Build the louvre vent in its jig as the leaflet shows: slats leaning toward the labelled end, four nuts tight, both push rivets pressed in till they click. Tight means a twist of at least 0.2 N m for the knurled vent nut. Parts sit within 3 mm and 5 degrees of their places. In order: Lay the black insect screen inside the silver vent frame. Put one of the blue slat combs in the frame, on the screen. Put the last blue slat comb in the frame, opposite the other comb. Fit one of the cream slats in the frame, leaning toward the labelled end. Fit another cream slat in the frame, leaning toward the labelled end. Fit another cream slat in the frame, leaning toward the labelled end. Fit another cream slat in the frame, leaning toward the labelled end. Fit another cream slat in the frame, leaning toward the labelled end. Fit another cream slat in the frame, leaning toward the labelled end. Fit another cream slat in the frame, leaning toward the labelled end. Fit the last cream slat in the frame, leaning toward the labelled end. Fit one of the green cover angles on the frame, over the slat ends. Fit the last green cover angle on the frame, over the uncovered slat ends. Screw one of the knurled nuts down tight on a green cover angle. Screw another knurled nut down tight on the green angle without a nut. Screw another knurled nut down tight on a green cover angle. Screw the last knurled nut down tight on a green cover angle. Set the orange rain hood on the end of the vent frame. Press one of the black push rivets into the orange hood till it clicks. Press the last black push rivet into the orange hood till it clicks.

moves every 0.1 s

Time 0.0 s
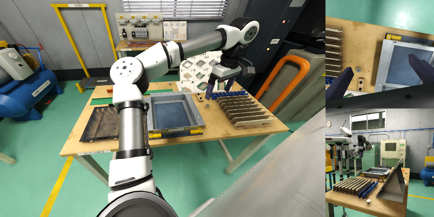C543 R560577355500600499413499451110e479541326 E471543

hold
E510499
E536495
E568491
E593487
E600486
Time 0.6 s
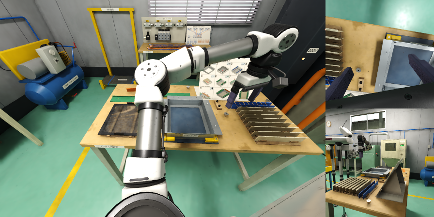C542 R585578339499600499404499471110e499542328 E483541

E584488
E553493
hold
hold
hold
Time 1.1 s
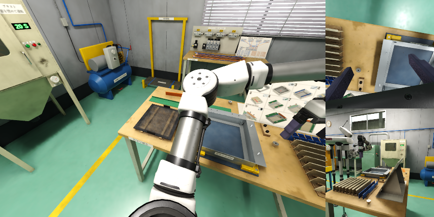C539 R613579310499600500400499500110e528543324 E500539

hold
hold
hold
R487503505500496500460
R471507511500493500460
R455511519500489500460
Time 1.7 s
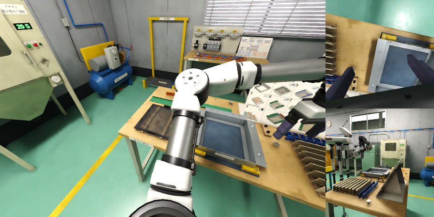C539 R606581313499600500400499493097e522543326 E500539

R446513522500486500460
R440514524500484500460
R437514525500483500460
R436515526500483500460
R437515526499483501460
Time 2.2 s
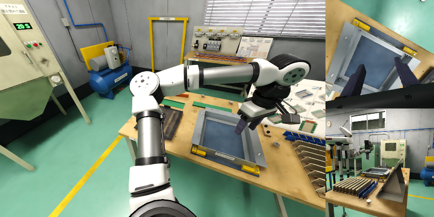C539 R574588325500600500406500465050e490546329 E500539

R436515526499483501468
R436515526500483501500
R436515526500483500500
R437515526500483500500
R436515526500483501500
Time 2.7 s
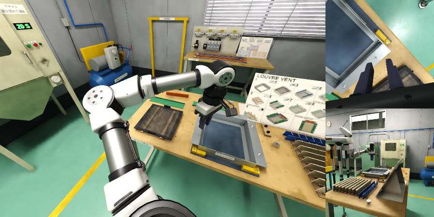C539 R541596338501600500421500438025e457554321 E500539

R436515526500484501500
R436515525500484501500
R437515525500483500500
R437515526500483501500
R437515526500483501500
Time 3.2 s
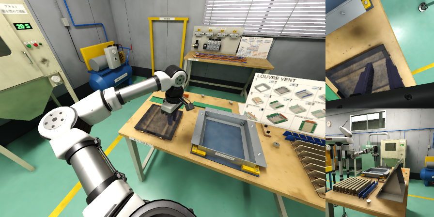C539 R508604351500600499443499418025e435561305 E500539

R439518525501484501500
R444522522501486500500
R459530516501490500500
R475536510500493500500
R489535505
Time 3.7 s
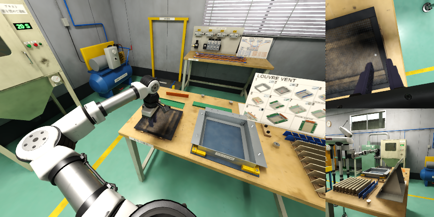C539 R486618359501600499461500408025e425569295 E500539

R496527502
R500515500
hold
hold
hold
R501510495500499500500
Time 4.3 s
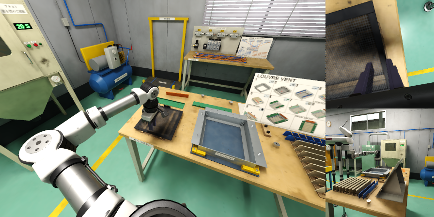C539 R486624360500600500461500408025e425573294 E500539

R501520490
R501523490
R500519495
R500517498
R500516500501500501500
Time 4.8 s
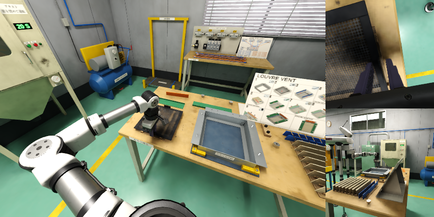C539 R486634356500600500461500408025e423578292 E500539

R500510500
R500509499499500500475
hold
hold
hold
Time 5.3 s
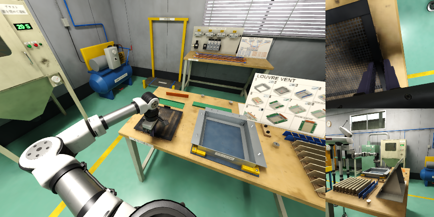C539 R487634357500600502461502408016e423578292 E500539

hold
hold
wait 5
R500494498499500501510
R500478498
R500458499
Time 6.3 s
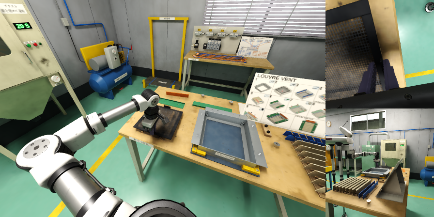C539 R487628356500600501462501408011e423576292 E500539

R499449498
R499463498
R500486498
R500507499
R500518500
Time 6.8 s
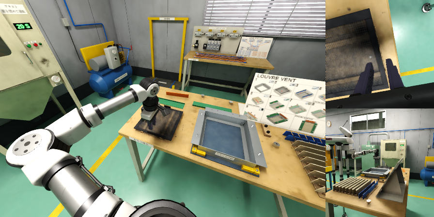C539 R486618355500600501462500408025e424569292 E500539

R500515500
R500506500
hold
hold
R496511502
R493522503
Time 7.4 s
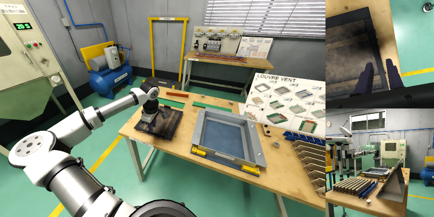C539 R486621355499600501462500408025e423571292 E500539

R494525503
R497520501
R499517501
R500516500
R500510500
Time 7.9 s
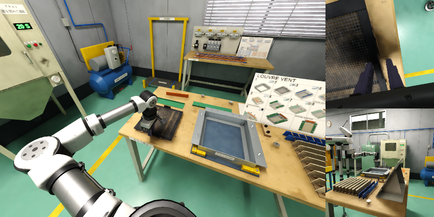C539 R484632356500600501462500408025e422577291 E500539

hold
hold
R500502500499500500474
hold
hold
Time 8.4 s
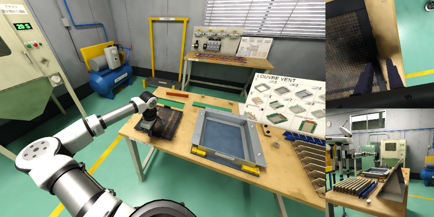C539 R484634357500600500462500408019e422577291 E500539

hold
hold
R500502500
hold
hold
R500490500
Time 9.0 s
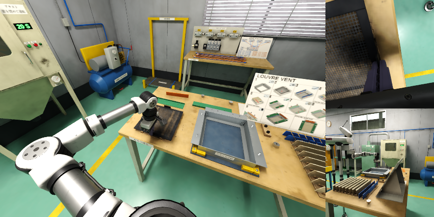C539 R484634356500600500462500408002e422577291 E500539

R500476500
R501459500
R505451498
R522457491
R541471484
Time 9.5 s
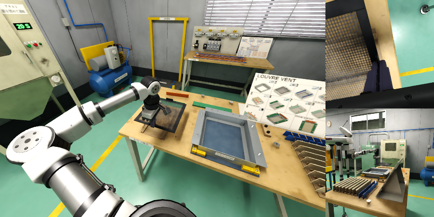C539 R490614354499600499462499408002e424567293 E500539

R555486479
R561496477500500499500
R563501475e526497532
R563502475e529497533
R563502475
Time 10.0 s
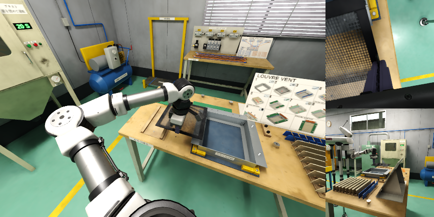C539 R521613342499600499462498407002e437562307 E500539

R562502475
R562502475500501499500
R562501475
R563501475
R562501476
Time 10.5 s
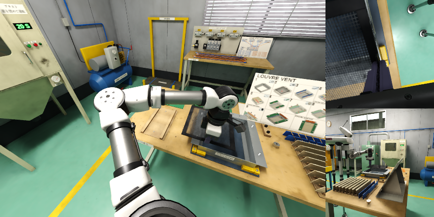C539 R554614329498600498462497408002e462557324 E500539

R560501477
R554502479500500499500
R539507484
R522511491
R509509497
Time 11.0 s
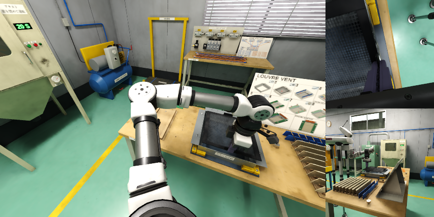C539 R574618321498600497462497408002e485556332 E500539

hold
hold
hold
hold
R498501503500500498500
R496503506498501497500
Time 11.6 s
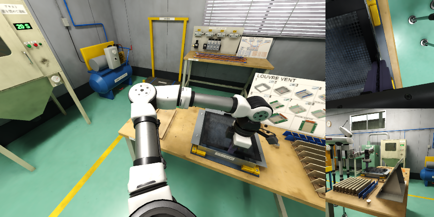C539 R574619321500600496462496408002e485557332 E500539

R496504507497500497500
R497504505497500498500
R498502503
R499500501501499500500
R500500501
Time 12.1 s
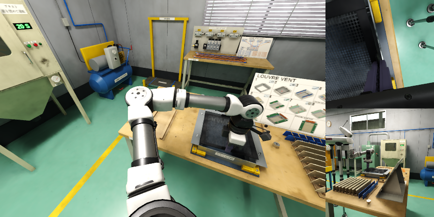C539 R573620323502600492462493408002e482560332 E500539

R500500500501499501500
R500501500500500502500
R501501500500500503500
R501501501500500503500
R501501501500501503500
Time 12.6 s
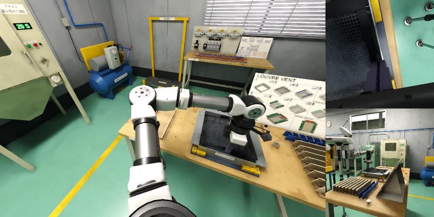C539 R573621323497600491463490408002e485560333 E500539

R501503502499501502500
R501504503498501502500
R501505503497500501500
R501505502497500501500
R501507503
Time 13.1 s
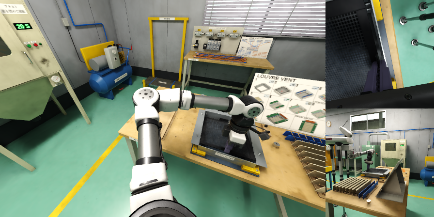C539 R573624324494599485462483409002e487562334 E500539

R501508503
R501510502503500499500
R500510500503500498500
R500511500504500497500
R500511501504500497500
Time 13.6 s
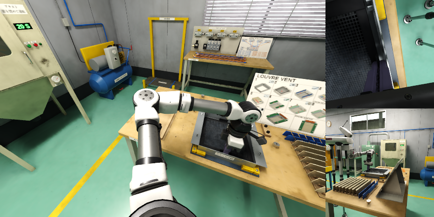C539 R573629324495599490462489408002e487563334 E500539

R500511501504500498500
R500509501503500498500
R500506501502500498500
hold
hold
R501501502500500500510
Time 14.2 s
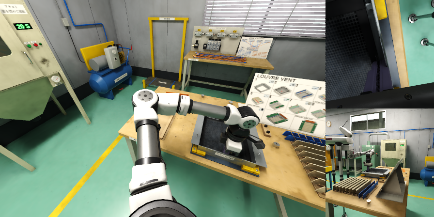C539 R573632324497600494462494408002e486564334 E500539

R501501502500500500506
hold
R500501502
hold
hold
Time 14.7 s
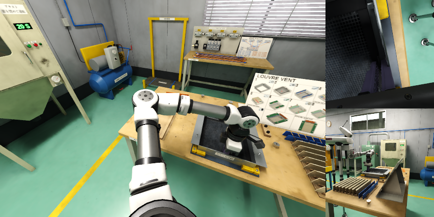C539 R574632325497600495462494408007e486564334 E500539

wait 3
R500495501
R500488501
R501476501
R501465502
R500460500
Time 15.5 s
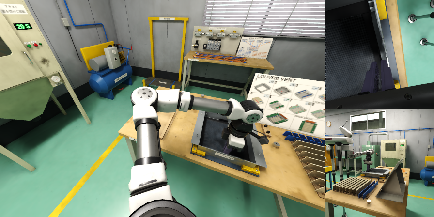C539 R574624325498600494462494408007e486560333 E500539

R499457499
R499462497
R500472498
R500485499
hold
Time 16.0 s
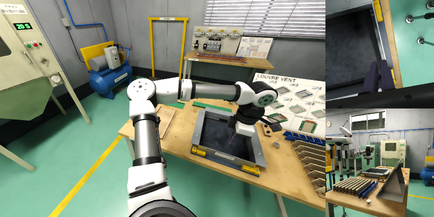C539 R574607325498600494462494408007e485553331 E500539

hold
hold
B500499500
B499496499
B497492498
B496488497
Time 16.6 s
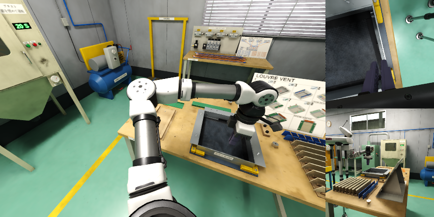C539 R574607324497600494462494408007e485552331 E500539

B494484496
B493480495
B491476494
B491472493
B489469492
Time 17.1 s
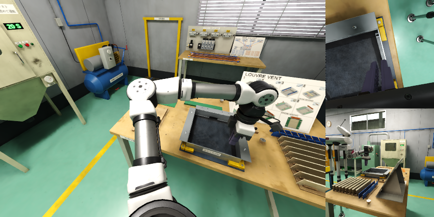C539 R574607324497600494462494408007e485553331 E500539

B488466491
B487464491
B487461490
B486459489
B485457489
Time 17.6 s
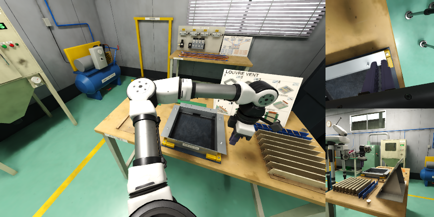C539 R574607324497600494462494408007e485552331 E500539

B484455489
B484454489
B483454488
B483454488
B484454488
